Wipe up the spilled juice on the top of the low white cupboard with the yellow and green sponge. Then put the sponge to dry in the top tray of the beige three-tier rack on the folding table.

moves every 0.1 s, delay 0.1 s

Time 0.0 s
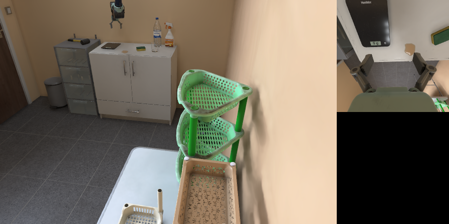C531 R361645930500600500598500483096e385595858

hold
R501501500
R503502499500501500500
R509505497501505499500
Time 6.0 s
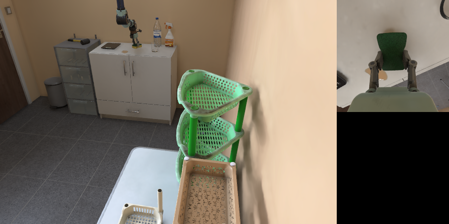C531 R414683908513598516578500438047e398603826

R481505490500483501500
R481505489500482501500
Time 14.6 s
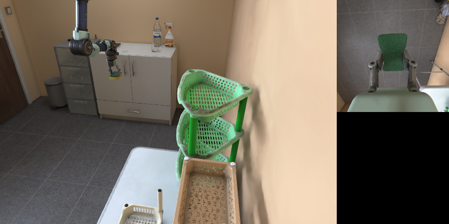C531 R402672671504598519598500483047e377598588

B424491500
B427491501
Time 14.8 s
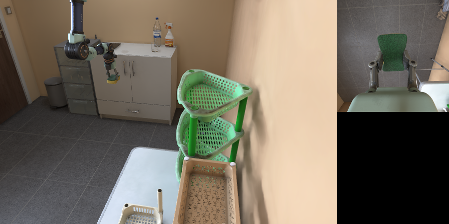C531 R401672653504598519598500483047e376598571

B426491501
B427491500
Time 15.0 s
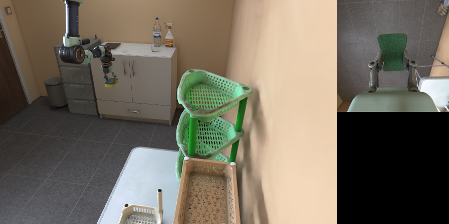C531 R400672638504598520598500483047e376598555

B429491500
B429491500
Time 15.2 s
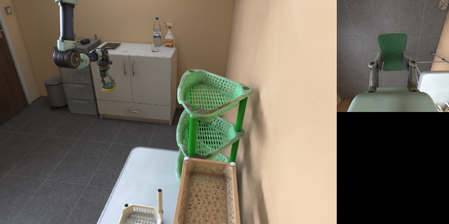C531 R399672622504598519598500483047e375598539

B432492500
B433492500
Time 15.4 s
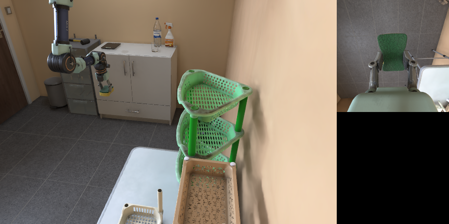C531 R399672606504598519598500483047e374598524

B434492500
B437492500
